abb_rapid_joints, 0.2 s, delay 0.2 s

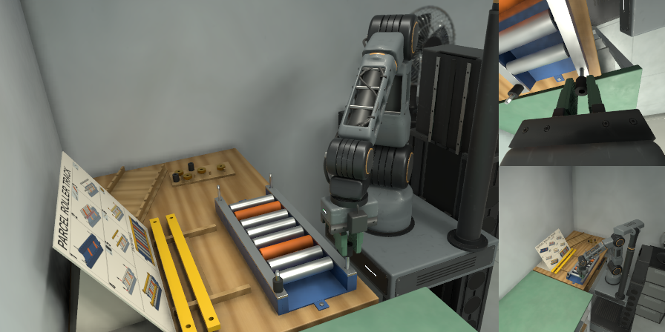R joints -40 -3 129 0 55 -42, 300 204 104, 0 0 -100, -99 13 0, 19. Torso joints 398. Base. Camera 691 813 616, -28 -86 -42, -94 34 -8
MoveAbsJ [-40.4,-3.3,128.6,-0.1,54.6,-42.3], vmax, fine, tool0;
g_MoveTo 18.5;
Set_torso [398.1];
Set_base [0.0,0.0,0.0];

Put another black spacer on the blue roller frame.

MoveAbsJ [-40.5,-2.9,128.9,-0.1,53.7,-42.3], vmax, fine, tool0;
g_MoveTo 0.4;
